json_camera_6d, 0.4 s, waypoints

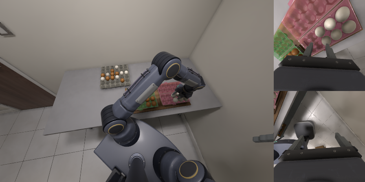R 528 223 344, 0 53 85, 82 49 -30, 110. L 323 40 751, -18 40 90, 80 59 -10, 43. Base. Head 35 58. Camera 1566, 0 -53 -85
{"right": {"position": [0.528, 0.223, 0.344], "rotation": [0.574, -0.694, 0.434, 0.819, 0.488, -0.302], "gripper": 0.110}, "left": {"position": [0.323, 0.040, 0.751], "rotation": [0.571, -0.698, 0.433, 0.800, 0.591, -0.102], "gripper": 0.043}, "base": [0.000, 0.000, 0.000], "head": [0.611, 1.013]}

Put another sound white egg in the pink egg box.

{"right": {"position": [0.528, 0.222, 0.344], "rotation": [0.574, -0.696, 0.433, 0.819, 0.487, -0.304], "gripper": 0.110}, "left": {"position": [0.193, -0.021, 0.776], "rotation": [0.388, -0.784, 0.485, 0.898, 0.439, -0.009], "gripper": 0.043}, "base": [0.000, 0.000, 0.000], "head": [0.610, 1.013]}
